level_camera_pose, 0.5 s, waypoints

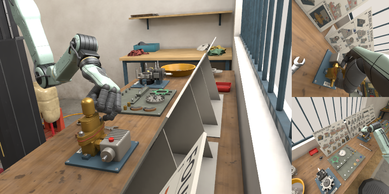R -159 278 634, -27 86 -44, 83 -2 -55, 9, tips 22 37 129, 23 77 131, 8 53 87, -14 49 78. Base. Camera 363, -2 32 95, 100 7 0
R460569408473586456583498445009t500500500i500500500m500500500r500500500 B500500500

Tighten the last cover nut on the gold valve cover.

R461569408485588456594498465007t500502499i501496499m500500502r500500502
